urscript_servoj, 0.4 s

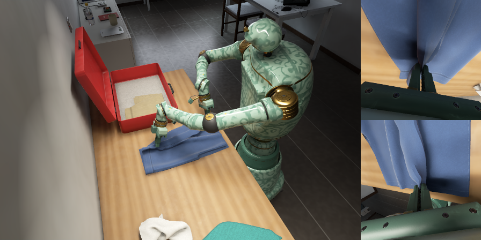R joints 67 40 -83 124 -129 80 39, 335 -49 63, -13 44 -89, 28 -84 -46, 4. L joints 82 0 -88 46 83 -100 97, 646 92 47, 26 30 -92, -30 93 22, 5. Torso joints 290. Base. Camera 560 982 1080, -4 -72 -70, -99 10 -4
servoj([1.1646, 0.7042, -1.4479, 2.1703, -2.2536, 1.3893, 0.6797]) # right
rq_move(247) # right
servoj([1.4306, 0.0075, -1.5288, 0.8052, 1.4426, -1.7384, 1.6886]) # left
rq_move(243) # left
set_torso([0.290])
set_base([0.000, 0.000, 0.0000])

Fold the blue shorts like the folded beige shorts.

servoj([1.0844, 0.8018, -1.4280, 2.1281, -2.1788, 1.2729, 0.5592]) # right
rq_move(255) # right
servoj([1.4137, -0.0889, -1.5407, 0.6544, 1.4033, -1.6876, 1.6351]) # left
rq_move(238) # left
